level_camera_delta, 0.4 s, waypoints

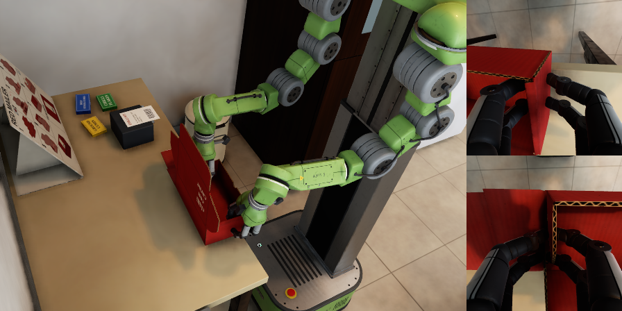R 0 1034 954, -5 100 -6, 47 -3 -88, 2, tips 17 -1 143, 18 17 145, -18 9 143, -18 -9 142. L 124 1021 753, -23 96 15, 40 23 -89, 3, tips 19 8 142, 18 -11 142, -18 -11 143, -18 8 142. Base. Camera 1062, 8 70 71, 99 -11 0

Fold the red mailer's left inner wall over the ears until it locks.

R500501500500500500531t501479502i500511501m500513502r500485503 L499510502501500500497t500484492i500524488m500527485r500476486 B500501500
